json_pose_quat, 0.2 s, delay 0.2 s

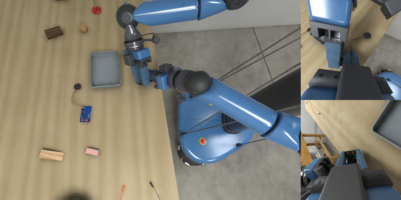R 502 -1 33, -26 66 -71, 63 -44 -64, 34. L 477 -35 28, 63 -43 -65, -73 -60 -31, 5. Camera 502 280 650, -5 -32 -95, -100 -4 7
{"right": {"position": [0.502, -0.001, 0.033], "rotation": [0.384, -0.848, -0.366, -0.015], "gripper": 0.034}, "left": {"position": [0.477, -0.035, 0.028], "rotation": [0.037, 0.794, -0.444, 0.415], "gripper": 0.005}}

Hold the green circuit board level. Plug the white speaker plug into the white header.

{"right": {"position": [0.502, 0.000, 0.033], "rotation": [0.384, -0.847, -0.367, -0.016], "gripper": 0.024}, "left": {"position": [0.476, -0.035, 0.029], "rotation": [0.038, 0.794, -0.444, 0.414], "gripper": 0.020}}
